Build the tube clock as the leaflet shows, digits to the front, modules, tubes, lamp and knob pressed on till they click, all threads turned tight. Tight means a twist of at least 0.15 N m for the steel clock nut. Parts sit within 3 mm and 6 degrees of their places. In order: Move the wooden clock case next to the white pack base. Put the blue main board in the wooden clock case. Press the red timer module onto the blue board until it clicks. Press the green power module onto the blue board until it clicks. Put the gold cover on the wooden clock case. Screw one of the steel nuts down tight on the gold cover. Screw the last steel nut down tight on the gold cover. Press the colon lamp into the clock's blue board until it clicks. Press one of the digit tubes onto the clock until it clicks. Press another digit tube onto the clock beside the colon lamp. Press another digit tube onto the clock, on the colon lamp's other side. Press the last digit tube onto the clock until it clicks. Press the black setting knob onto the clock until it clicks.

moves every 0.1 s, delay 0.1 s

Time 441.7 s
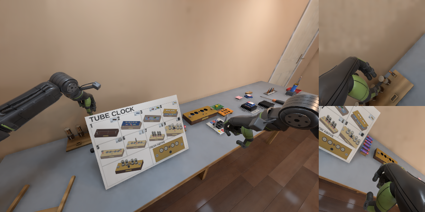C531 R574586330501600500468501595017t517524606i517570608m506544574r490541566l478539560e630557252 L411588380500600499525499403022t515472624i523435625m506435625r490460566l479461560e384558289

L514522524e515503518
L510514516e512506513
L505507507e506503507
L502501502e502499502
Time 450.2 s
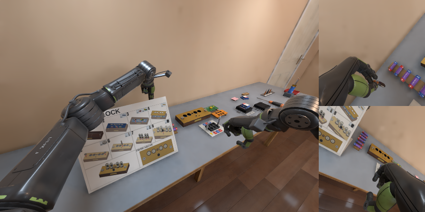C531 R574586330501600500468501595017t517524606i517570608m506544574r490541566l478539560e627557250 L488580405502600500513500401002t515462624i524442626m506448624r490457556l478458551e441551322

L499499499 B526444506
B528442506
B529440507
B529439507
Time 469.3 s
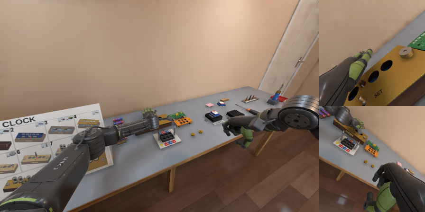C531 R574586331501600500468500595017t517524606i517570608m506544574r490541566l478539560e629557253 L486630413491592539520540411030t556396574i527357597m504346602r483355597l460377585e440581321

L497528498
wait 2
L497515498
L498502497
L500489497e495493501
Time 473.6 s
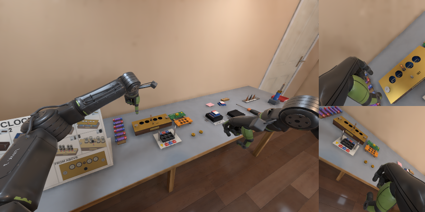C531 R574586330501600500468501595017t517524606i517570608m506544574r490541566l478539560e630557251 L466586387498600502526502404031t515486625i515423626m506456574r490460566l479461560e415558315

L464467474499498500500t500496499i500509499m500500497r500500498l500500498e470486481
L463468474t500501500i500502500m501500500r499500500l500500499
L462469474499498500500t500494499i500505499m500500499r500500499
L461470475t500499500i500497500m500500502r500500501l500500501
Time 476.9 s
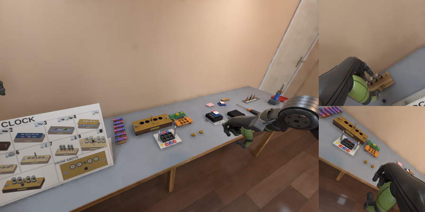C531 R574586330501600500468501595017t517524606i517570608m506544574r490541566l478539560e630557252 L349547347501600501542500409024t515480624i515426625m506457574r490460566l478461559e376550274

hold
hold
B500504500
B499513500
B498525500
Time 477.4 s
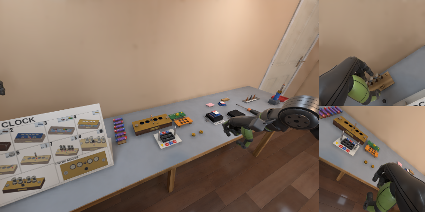C531 R574587330500600500468500595017t517524606i517570608m506544574r490541566l478539560e630557252 L349546347500600501542501409024t515480624i515426625m506457574r490460566l478461559e376550274

B497537500
B497546501
B497552501
B496554500
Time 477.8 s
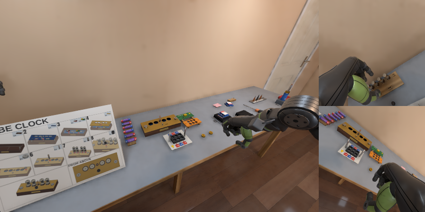C531 R573586330501600500468501595017t517524606i517570608m506544574r490541566l478539560e632557252 L348547347500600501542500409024t515480624i515426625m506457574r490460566l478461559e379550274

B496553500
B497548500
B498541500
B498531500
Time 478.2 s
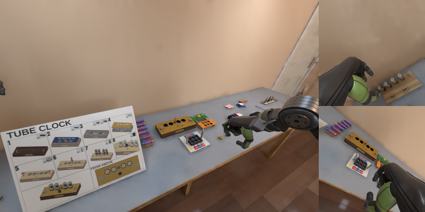C531 R575586330501600500468501595017t517524606i517570608m506544574r490541566l478539560e634557251 L349547347501600501542500409024t515480624i515426625m506457574r490460566l478461559e380550273

B498520500
B499508500
hold
hold
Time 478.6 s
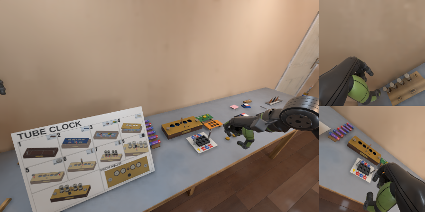C531 R575586330501600500469501595017t517524606i517570608m506544574r490541566l478539560e632557251 L350547347501600501542500409024t515480624i515426625m506457574r490460566l478461559e378550274

hold
L497502500500500500500
hold
hold
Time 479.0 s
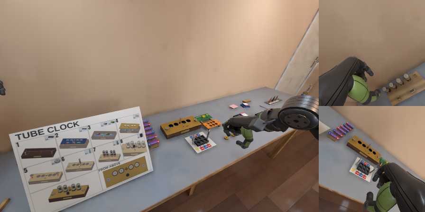C531 R574586330501600500468501595017t517524606i517570608m506544574r490541566l478539560e630557252 L349547347500600501542500409024t515480624i515426625m506457574r490460566l478461559e376550274

hold
hold
hold
L496511499
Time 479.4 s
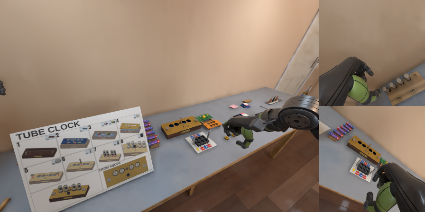C531 R574586330501600500468501595017t517524606i517570608m506544574r490541566l478539560e630557252 L349547347500600501542501409024t515480624i515426625m506457574r490460566l478461559e376550274

L490524500
L486534500
L485539500
L484541500500500501500
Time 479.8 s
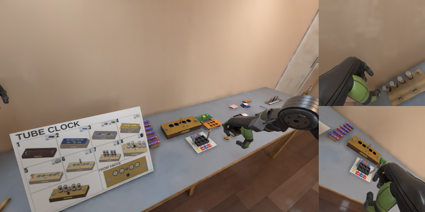C531 R574586330501600500468501595017t517524606i517570608m506544574r490541566l478539560e630557252 L344559347500600500542500409024t515480624i515426625m506457574r490460566l478461559e374554269

L484541500
L485541501
L484540501
L484539500
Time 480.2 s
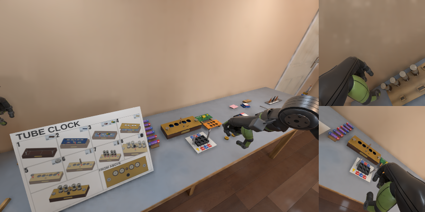C531 R574586330501600500468501595017t517524606i517570608m506544574r490541566l478539560e630557252 L337578348499600500542500409024t515480624i515426625m506457574r490460566l478461559e372556261

L486537500
L489529500
L492520500500500501500
L496509499
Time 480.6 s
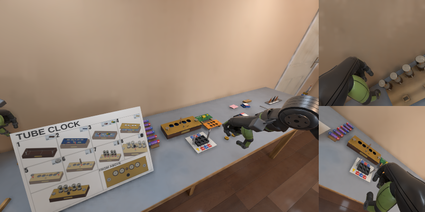C531 R574586330501600500468501595017t517524606i517570608m506544574r490541566l478539560e630557252 L331593348499600500542500409024t515480624i515426625m506457574r490460566l478461559e372557258

L500502499
hold
hold
L499511504
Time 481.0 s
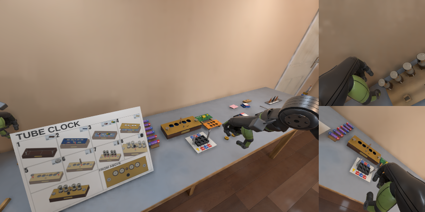C531 R574586330501600500468501595017t517524606i517570608m506544574r490541566l478539560e630557252 L330595348499600500542500409024t515480624i515426625m506457574r490460566l478461559e372557258

L498523507500500499500
L499525505
L500521502
L501516500
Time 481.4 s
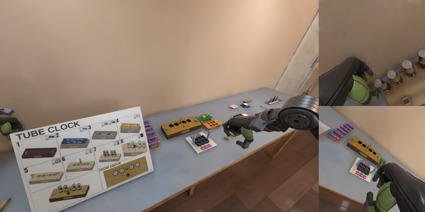C531 R574586330501600500468501595017t517524606i517570608m506544574r490541566l478539560e630557251 L329604350500600500542500409024t515480624i515426625m506457574r490460566l478461559e372557260

L501512498
L501505498
L501501499
hold
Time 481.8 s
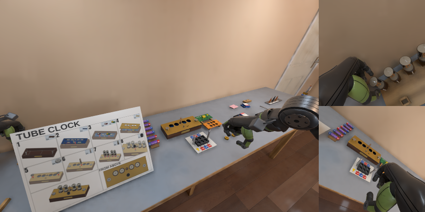C531 R574586330501600500468501595017t517524606i517570608m506544574r490541566l478539560e630557252 L329609350500600500542500409024t515480624i515426625m506457574r490460566l478461559e372558261

Lt500495500i500504500
hold
hold
Lt500496500i500504500
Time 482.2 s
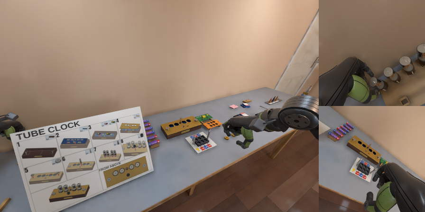C531 R574586330501600500468501595017t517524606i517570608m506544574r490541566l478539560e630557252 L329609350500600500542500409019t515476624i515429625m506457574r490460566l478461559e372558261

Lt500497500
Lt500497500i500504500
Lt500496500i500504500
Lt500501500i500501500
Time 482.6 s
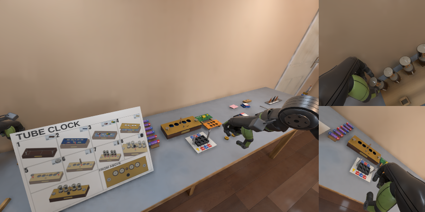C531 R574586330501600500468501595017t517524606i517570608m506544574r490541566l478539560e630557252 L329609350500600500542500409014t515474624i516432625m506457574r490460566l478461559e372558261

Lt500497499i500503499m500500499
Lt500492498i500507498m500500497r500500498l501499498
Lt501488497i501510497r500500497
Lm500500497l501499497
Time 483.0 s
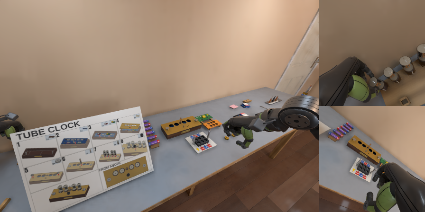C531 R574586330501600500468501595017t517524606i517570608m506544574r490541566l478539560e630557252 L329609350500600500542500409013t515473624i515433625m506456573r490460565l479461559e372558261

Li502510498m500500497r500500497
Lm500500497r500500497l500500498
Li501510498m500500497l500500498
L500497499m500500497r500500497l500500498
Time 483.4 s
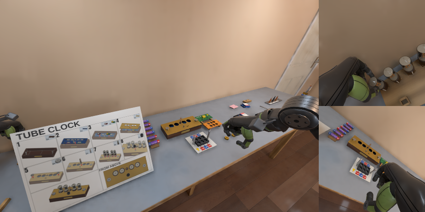C531 R574586330501600500468501595017t517524606i517570608m506544574r490541566l478539560e630557252 L329609350500600500542500409012t515472624i516433625m506456569r490460561l479460556e372558261

L500493499
L501489499m500500497r500499497l500499498
L501487499
L501488499m500500497r500499498l500499498
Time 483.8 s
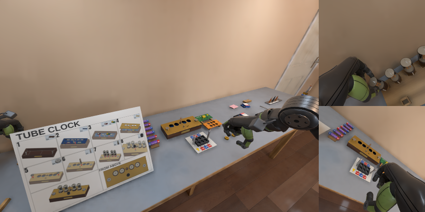C531 R574586330501600500468501595017t517524606i517570608m506544574r490541566l478539560e630557252 L329606350500600500542500409012t515472624i515434625m507456566r490459558l478459553e372558261

L501492499
Lm500499498r499499498l500499498
hold
hold
L502480500
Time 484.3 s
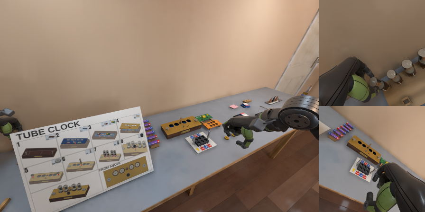C531 R574586330501600500468501595017t517524606i517570608m506544574r490541566l478539560e630557252 L329604350500600500542500409013t515472624i515434625m507456563r490458556l478458551e372557261

L503462500
L508453501
L516453502
L531462505
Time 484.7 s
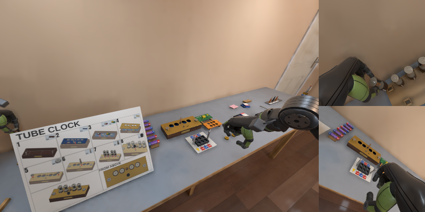C531 R574586330501600500468501595017t517524606i517570608m506544574r490541566l478539560e630557252 L331591351500600500542500409013t515472624i515434625m507455563r490458556l478458551e373557262

L545475508500501500500
L551482510
L552485510
L552486510
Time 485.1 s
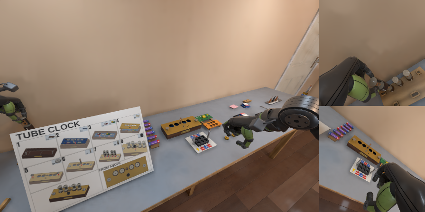C531 R574586330501600500468501595017t517524606i517570608m506544574r490541566l478539560e630557252 L348579354499600500541501409013t515472624i515434625m507455563r490458556l478458551e373556263

L552486510
L552485510
L552484510500501500500e508497519
L552485510e509495521
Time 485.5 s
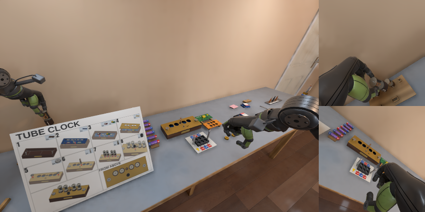C531 R574586330501600500468501595017t517524606i517570608m506544574r490541566l478539560e630557252 L370573359499600500541501409013t515472624i515434625m507455563r490458556l478458551e374556268

L552486510e511494524
L552486509e512493525
L552486509e515493529
L553489510500501499500
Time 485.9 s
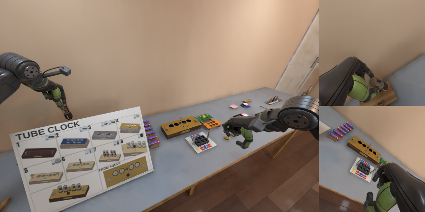C531 R574587330501600499468501595017t517524606i517570608m506544574r490541566l478539560e630557251 L393567364499600500541501409013t515472624i515434625m507455563r490458556l478458551e378554278

L553492510
L553493510
L553495509
L554498509
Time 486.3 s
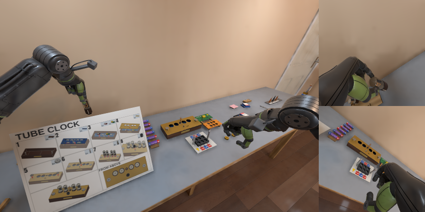C531 R574586330501600500468501595017t517524606i517570608m506544574r490541566l478539560e630557251 L416564370500600501540500408013t515472624i515434625m507455563r490458556l478458551e386551291

L553500510500501500500e528493528
L553503510t500490498r500499500e529493526
L553505510e531496525
L552508510e533499524
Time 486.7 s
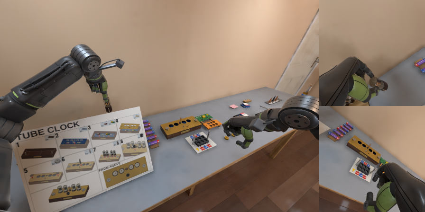C531 R574587330501600500468501595017t517524606i517570608m506544574r490541566l478539560e630557251 L439564374500600500539500408013t515472624i515434625m507455563r490458556l478458551e398548304

L552509510e536499523
L551510509e536499520
L551511509501501500500
L551512509
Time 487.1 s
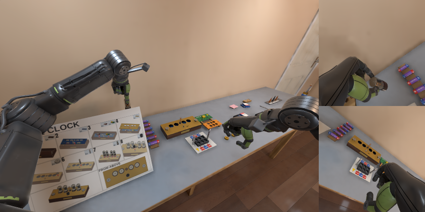C531 R574587330501600500468501595017t517524606i517570608m506544574r490541566l478539560e630557251 L462569379500600500539500408013t515472624i515433625m507455563r490457556l478458551e414548314

L551512510
L550512510
L550512509
L551513509
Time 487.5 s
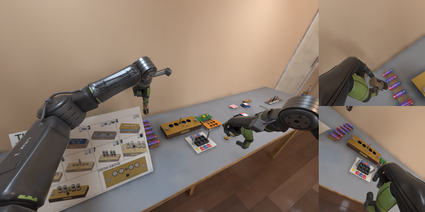C531 R574587330501600500468501595017t517524606i517570608m506544574r490541566l478539560e630557251 L485574384500600501538501408013t515472624i515433625m507455563r490457556l478458551e433549321

L551513510e551499502
L550513510
L547515509501501499500
L536527506
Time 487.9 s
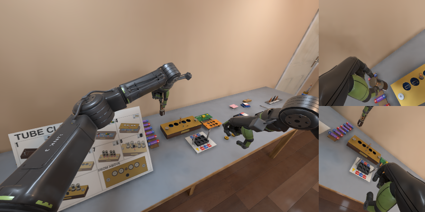C531 R574586330501600500468501595017t517524606i517570608m506544574r490541566l478539560e629557251 L507580389500600501538501408013t515472624i515433625m507455563r490457556l478458551e455549322

L523538504
L509538502
L501531500
L498517499
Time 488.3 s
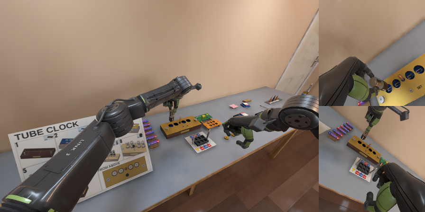C531 R573586330501600500468501595017t517524606i517570608m506544574r490541566l478539560e629557251 L519595392500600501537501407013t515472624i515433625m507455563r490457556l478458551e467556321

hold
hold
hold
hold
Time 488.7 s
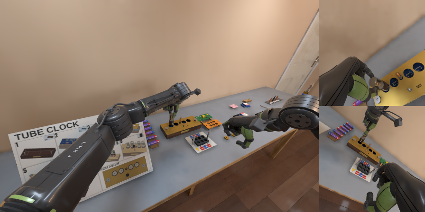C531 R574586330501600500468500595017t517524606i517570608m506544574r490541566l478539560e629557251 L519600392500600501537501407013t515472624i515433625m507455563r490457556l478458551e467558321

L497499500
L496499500
L496499499
hold
